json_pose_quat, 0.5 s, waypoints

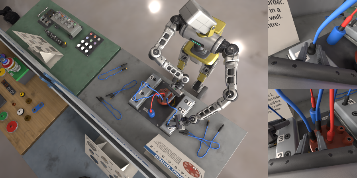R 514 52 131, 83 -11 -55, -13 -99 0, 25. L 669 167 90, 62 -64 -45, -72 -70 0, 27. Base. Camera 879 304 1539, -17 -34 -92, -64 75 -16
{"right": {"position": [0.514, 0.052, 0.131], "rotation": [0.033, 0.879, -0.059, 0.473], "gripper": 0.025}, "left": {"position": [0.669, 0.167, 0.090], "rotation": [0.203, 0.784, -0.332, 0.484], "gripper": 0.027}, "base": [0.000, 0.000, 0.000]}

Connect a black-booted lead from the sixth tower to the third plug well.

{"right": {"position": [0.507, 0.053, 0.135], "rotation": [0.033, 0.880, -0.059, 0.471], "gripper": 0.027}, "left": {"position": [0.662, 0.175, 0.096]}}
